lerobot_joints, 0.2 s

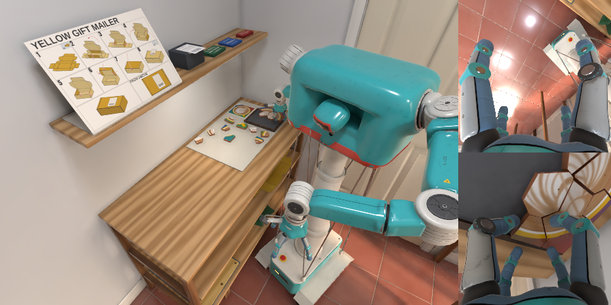R joints -55 -7 57 99 32 -69 101, -250 -530 861, -20 -13 -97, -98 -3 21, 58, tips 0 -35 123, 35 0 123, 0 36 123, -35 0 123. L joints 70 38 -77 91 -101 80 -23, 462 139 1042, 0 0 -100, 0 -100 0, 126, tips 0 73 123, 73 0 123, 0 -73 123, -73 0 123. Torso joints 648. Base. Camera 851 364 1797, -45 -60 -66, -77 63 -5
{"right_j1.pos": -54.9, "right_j2.pos": -7.2, "right_j3.pos": 57.2, "right_j4.pos": 99.3, "right_j5.pos": 31.6, "right_j6.pos": -68.6, "right_j7.pos": 100.9, "right_grip.pos": 46, "right_thumb_x.pos": 0.0, "right_thumb_y.pos": -35.4, "right_thumb_z.pos": 122.8, "right_index_x.pos": 35.2, "right_index_y.pos": 0.0, "right_index_z.pos": 123.1, "right_middle_x.pos": 0.0, "right_middle_y.pos": 35.6, "right_middle_z.pos": 123.3, "right_ring_x.pos": -35.1, "right_ring_y.pos": 0.0, "right_ring_z.pos": 122.9, "left_j1.pos": 70.5, "left_j2.pos": 38.2, "left_j3.pos": -77.4, "left_j4.pos": 91.3, "left_j5.pos": -101.4, "left_j6.pos": 79.6, "left_j7.pos": -22.9, "left_grip.pos": 100, "left_thumb_x.pos": 0.0, "left_thumb_y.pos": 72.7, "left_thumb_z.pos": 123.1, "left_index_x.pos": 72.8, "left_index_y.pos": 0.0, "left_index_z.pos": 123.1, "left_middle_x.pos": 0.0, "left_middle_y.pos": -72.8, "left_middle_z.pos": 123.1, "left_ring_x.pos": -72.8, "left_ring_y.pos": 0.0, "left_ring_z.pos": 123.1, "t1.pos": 648.3, "forward.pos": 0.0, "left.pos": 0.0, "turn_left.pos": 0.0}

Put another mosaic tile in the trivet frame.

{"right_j1.pos": -56.0, "right_j2.pos": -7.7, "right_j3.pos": 57.1, "right_j4.pos": 102.0, "right_j5.pos": 32.0, "right_j6.pos": -70.0, "right_j7.pos": 100.7, "right_grip.pos": 46, "right_thumb_x.pos": 0.0, "right_thumb_y.pos": -35.3, "right_thumb_z.pos": 122.7, "right_index_x.pos": 35.4, "right_index_y.pos": 0.0, "right_index_z.pos": 123.0, "right_middle_x.pos": 0.0, "right_middle_y.pos": 36.5, "right_middle_z.pos": 123.2, "right_ring_x.pos": -35.3, "right_ring_y.pos": 0.0, "right_ring_z.pos": 122.8, "left_j1.pos": 70.5, "left_j2.pos": 38.2, "left_j3.pos": -77.4, "left_j4.pos": 91.3, "left_j5.pos": -101.4, "left_j6.pos": 79.6, "left_j7.pos": -22.9, "left_grip.pos": 100, "left_thumb_x.pos": 0.0, "left_thumb_y.pos": 72.7, "left_thumb_z.pos": 123.1, "left_index_x.pos": 72.8, "left_index_y.pos": 0.0, "left_index_z.pos": 123.1, "left_middle_x.pos": 0.0, "left_middle_y.pos": -72.8, "left_middle_z.pos": 123.1, "left_ring_x.pos": -72.8, "left_ring_y.pos": 0.0, "left_ring_z.pos": 123.1, "t1.pos": 648.3, "forward.pos": 0.0, "left.pos": 0.0, "turn_left.pos": 0.0}
